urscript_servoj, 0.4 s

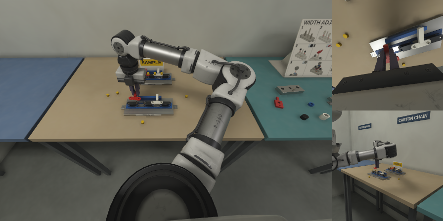R joints 42 100 -82 107 102 -95 -103, 699 109 80, 0 1 -100, -18 -98 -1, 11. Torso joints 569. Camera 246 -5 504, 62 -4 -78, -6 -100 0
servoj([0.7255, 1.7378, -1.4244, 1.8735, 1.7809, -1.6495, -1.7954])
rq_move(230)
set_torso([0.569])

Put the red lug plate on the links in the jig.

servoj([0.7659, 1.7030, -1.4401, 1.8949, 1.7421, -1.6495, -1.9373])
rq_move(255)
